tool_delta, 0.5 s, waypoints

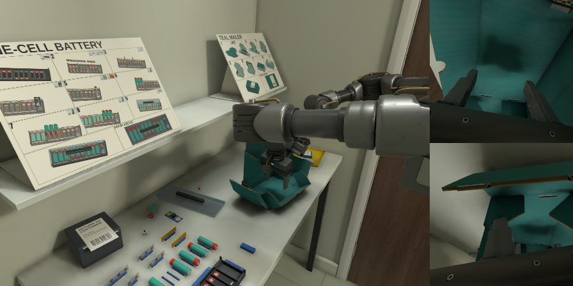R 280 540 1032, -47 87 -15, 68 25 -69, 0. L 240 554 915, 14 97 20, -70 -5 71, 73. Base. Camera 613, 0 39 92, 100 0 0

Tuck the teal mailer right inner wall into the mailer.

R505502506500501500500 L580456436482486507504 B500500500
